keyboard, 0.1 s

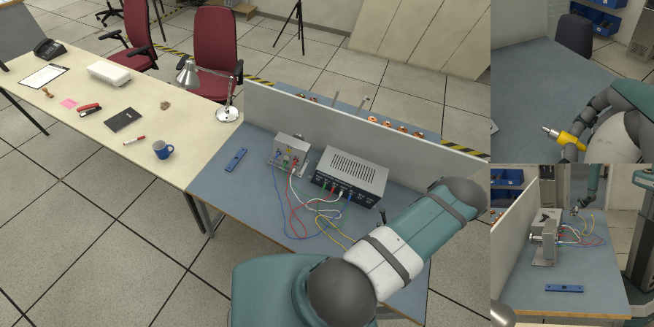R 622 970 365, -2 85 53, 99 9 -11, 0, tips 17 36 105, 19 57 108, 6 44 63. Base. Camera 1010, 0 81 59, 100 0 0

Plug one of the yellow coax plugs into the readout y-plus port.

> a16 r10 w6 i1 e2 j4 thumb 0 2 -1 index 1 -2 -1
